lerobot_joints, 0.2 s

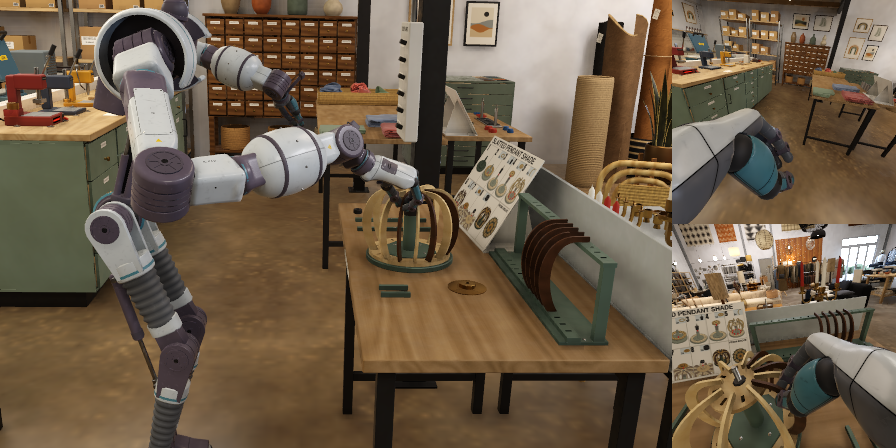R joints 36 62 -30 119 40 -49 81, 675 -270 1004, 24 56 -79, 93 -36 4, 0, tips 21 47 154, 29 68 154, 6 67 153. L joints 95 107 -100 130 28 -91 162, 403 721 1061, 52 33 -79, 47 -88 -5, 14, tips 22 -41 153, 34 -75 155, 9 -75 154. Torso joints 530. Base. Camera 420 -1916 1437, 5 96 -29, 100 -5 2
{"right_j1.pos": 36.0, "right_j2.pos": 61.9, "right_j3.pos": -30.3, "right_j4.pos": 119.1, "right_j5.pos": 39.8, "right_j6.pos": -49.3, "right_j7.pos": 80.7, "right_grip.pos": 0, "right_thumb_x.pos": 21.1, "right_thumb_y.pos": 47.0, "right_thumb_z.pos": 153.5, "right_index_x.pos": 29.2, "right_index_y.pos": 67.9, "right_index_z.pos": 153.6, "right_middle_x.pos": 5.7, "right_middle_y.pos": 67.0, "right_middle_z.pos": 152.6, "left_j1.pos": 95.2, "left_j2.pos": 106.9, "left_j3.pos": -100.3, "left_j4.pos": 129.8, "left_j5.pos": 28.4, "left_j6.pos": -91.1, "left_j7.pos": 162.2, "left_grip.pos": 11, "left_thumb_x.pos": 21.6, "left_thumb_y.pos": -40.8, "left_thumb_z.pos": 153.0, "left_index_x.pos": 33.8, "left_index_y.pos": -74.8, "left_index_z.pos": 154.8, "left_middle_x.pos": 8.6, "left_middle_y.pos": -74.9, "left_middle_z.pos": 154.3, "t1.pos": 529.8, "forward.pos": 0.0, "left.pos": 0.0, "turn_left.pos": 0.0}

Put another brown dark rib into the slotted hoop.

{"right_j1.pos": 36.0, "right_j2.pos": 61.9, "right_j3.pos": -30.3, "right_j4.pos": 119.0, "right_j5.pos": 39.8, "right_j6.pos": -49.2, "right_j7.pos": 80.7, "right_grip.pos": 0, "right_thumb_x.pos": 20.3, "right_thumb_y.pos": 49.0, "right_thumb_z.pos": 152.5, "right_index_x.pos": 29.2, "right_index_y.pos": 66.9, "right_index_z.pos": 153.6, "right_middle_x.pos": 5.7, "right_middle_y.pos": 66.0, "right_middle_z.pos": 152.5, "left_j1.pos": 95.2, "left_j2.pos": 106.9, "left_j3.pos": -100.3, "left_j4.pos": 129.8, "left_j5.pos": 28.4, "left_j6.pos": -91.1, "left_j7.pos": 162.2, "left_grip.pos": 11, "left_thumb_x.pos": 21.7, "left_thumb_y.pos": -40.9, "left_thumb_z.pos": 153.0, "left_index_x.pos": 33.1, "left_index_y.pos": -74.8, "left_index_z.pos": 154.9, "left_middle_x.pos": 8.4, "left_middle_y.pos": -74.2, "left_middle_z.pos": 154.2, "t1.pos": 529.8, "forward.pos": 0.1, "left.pos": -0.1, "turn_left.pos": 0.0}
